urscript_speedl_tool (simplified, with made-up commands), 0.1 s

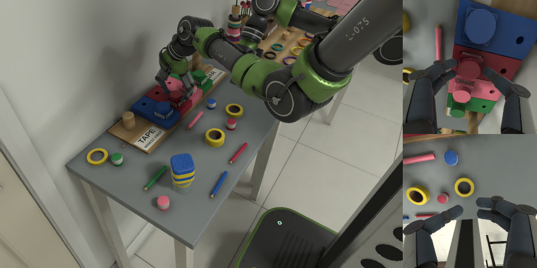R 145 577 770, -1 100 0, 53 0 85, 21, tips 0 -19 130, 12 18 130, -12 19 131. L -61 615 762, 2 100 -1, -91 2 41, 47, tips 0 33 145, 12 -32 147, -12 -32 147. Base. Camera 689, 2 72 69, 100 -3 0

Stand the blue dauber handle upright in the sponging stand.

right: speedl(in_tool([-0.035, -0.124, 0.031, 0.00, 0.00, -0.44]), a=5)
right: rq_move(213)
right: set_thumb([0.000, 0.000, 0.000])
right: set_index([0.000, 0.000, 0.000])
right: set_middle([0.000, 0.000, 0.000])
left: speedl(in_tool([0.076, -0.005, -0.110, 0.01, 0.01, -0.09]), a=5)
left: rq_move(159)
left: set_thumb([0.000, 0.000, 0.000])
left: set_index([0.000, 0.000, 0.000])
left: set_middle([0.000, 0.000, 0.000])
set_base([0.000, 0.000, 0.00])
